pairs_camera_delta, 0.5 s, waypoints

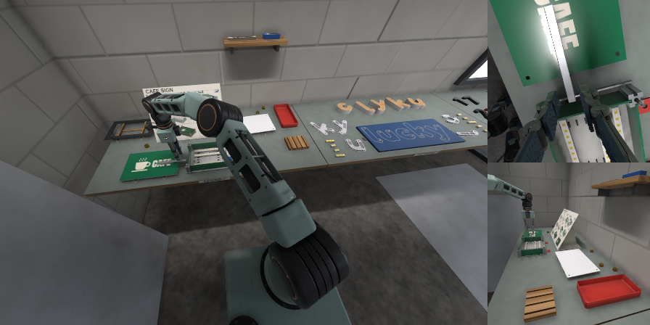R -331 -42 826, 0 64 77, -15 -76 63, 31. Base. Head -8 50. Camera 691, 0 -64 -77

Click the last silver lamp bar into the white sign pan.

position x=+0 y=+24 z=+30 rotation rx=+0.0 ry=+0.9 rz=+1.1 | base forward=+0 left=+0 turn_left=+0.0
